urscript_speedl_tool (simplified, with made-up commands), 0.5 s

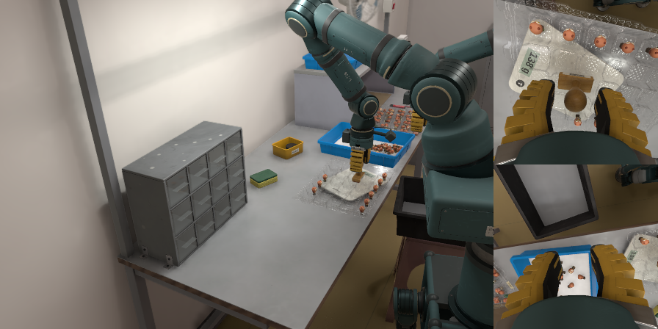R 530 582 1351, 0 100 0, -53 0 -85, 37. L 312 647 1227, 0 100 0, -51 0 -86, 49. Camera 741, -3 45 89, 100 7 0

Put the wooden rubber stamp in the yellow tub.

right: speedl(in_tool([0.000, 0.000, 0.000, 0.00, 0.00, 0.00]), a=5)
right: rq_move(151)
left: speedl(in_tool([0.000, 0.000, 0.001, 0.00, 0.00, 0.00]), a=5)
left: rq_move(211)
